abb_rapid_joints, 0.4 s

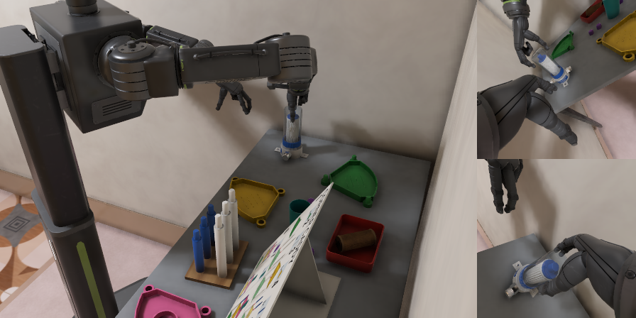R joints 92 30 -119 81 97 -26 -1, 597 -82 151, 0 -2 -100, 64 77 -2, 66, tips 13 0 105, 20 79 105, 5 79 105, -8 34 55, -18 33 50. L joints 63 46 -86 110 55 -47 20, 482 80 132, 0 0 -100, -64 77 0, 81, tips 13 11 103, 20 -88 105, 5 -90 105, -9 -34 55, -19 -34 49. Torso joints 805. Base. Camera -228 -1019 810, 46 69 -55, 82 -57 -3
T_ROB_R: MoveAbsJ [92.1,29.7,-119.1,80.9,97.2,-26.4,-1.4], vmax, fine, tool0;
T_ROB_R: g_MoveTo 66.1;
T_ROB_R: Set_thumb [12.9,-0.1,104.8];
T_ROB_R: Set_index [20.3,78.6,105.5];
T_ROB_R: Set_middle [5.2,78.6,105.0];
T_ROB_R: Set_ring [-8.4,33.8,55.0];
T_ROB_R: Set_little [-18.1,32.6,49.9];
T_ROB_L: MoveAbsJ [63.0,45.9,-85.7,109.8,55.1,-46.5,19.7], vmax, fine, tool0;
T_ROB_L: g_MoveTo 80.6;
T_ROB_L: Set_thumb [12.7,10.8,103.0];
T_ROB_L: Set_index [19.7,-87.7,104.8];
T_ROB_L: Set_middle [5.4,-89.6,105.1];
T_ROB_L: Set_ring [-8.5,-33.8,55.5];
T_ROB_L: Set_little [-18.7,-33.8,49.0];
Set_torso [805.1];
Set_base [0.0,0.0,0.0];

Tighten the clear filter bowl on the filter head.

T_ROB_R: MoveAbsJ [77.5,20.8,-93.2,49.8,123.2,-66.1,-80.7], vmax, fine, tool0;
T_ROB_R: g_MoveTo 63.2;
T_ROB_R: Set_thumb [12.9,1.9,104.8];
T_ROB_R: Set_index [20.3,75.6,105.5];
T_ROB_R: Set_middle [5.2,74.6,105.0];
T_ROB_R: Set_ring [-8.4,33.8,54.5];
T_ROB_R: Set_little [-17.6,32.8,49.4];
T_ROB_L: MoveAbsJ [62.9,45.9,-85.6,109.7,55.0,-46.5,19.6], vmax, fine, tool0;
T_ROB_L: Set_thumb [12.7,11.0,103.6];
T_ROB_L: Set_index [19.7,-89.4,104.8];
T_ROB_L: Set_middle [5.4,-89.3,105.6];
T_ROB_L: Set_ring [-8.5,-33.8,54.9];
T_ROB_L: Set_little [-18.1,-33.5,48.2];
Set_base [0.0,-0.1,0.0];
